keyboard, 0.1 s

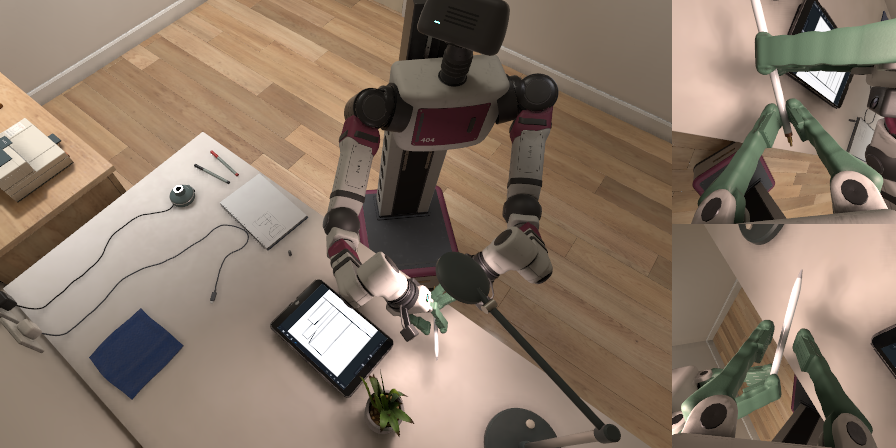R 200 933 289, 60 76 -26, -77 64 10, 24. L 213 933 346, -61 75 -25, -77 -64 -1, 7. Camera 1062, -1 86 50, 100 1 0

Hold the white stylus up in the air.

L> x7
